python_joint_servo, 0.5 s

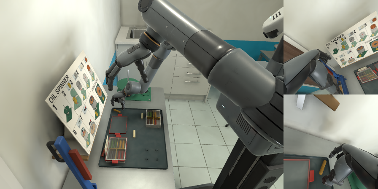R joints 84 75 -145 89 23 -28 141, 555 -529 56, 3 -2 -100, 70 -71 3, 41, tips 17 7 124, 27 85 125, 6 43 75, -13 40 67. L joints 119 42 -76 79 -92 88 -116, 534 -75 537, 0 0 -100, -100 0 0, 96, tips 17 13 122, 29 -106 123, 6 -107 125, -18 -107 121. Torso joints 758. Camera 592 439 859, -16 -79 -59, -98 18 3
right.servo_j([1.459, 1.310, -2.528, 1.548, 0.398, -0.488, 2.461])
right.gripper.move(0.041)
right.move_thumb(0.017, 0.007, 0.124)
right.move_index(0.027, 0.085, 0.125)
right.move_middle(0.006, 0.043, 0.075)
right.move_ring(-0.013, 0.040, 0.067)
left.servo_j([2.078, 0.726, -1.320, 1.387, -1.609, 1.531, -2.021])
left.gripper.move(0.096)
left.move_thumb(0.017, 0.013, 0.122)
left.move_index(0.029, -0.106, 0.123)
left.move_middle(0.006, -0.107, 0.125)
left.move_ring(-0.018, -0.107, 0.121)
torso.move(0.758)

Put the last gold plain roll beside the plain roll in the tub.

right.servo_j([1.393, 1.260, -2.461, 1.490, 0.511, -0.524, 2.431])
right.move_index(0.027, 0.086, 0.125)
left.servo_j([2.076, 0.728, -1.321, 1.389, -1.609, 1.529, -2.020])
torso.move(0.759)
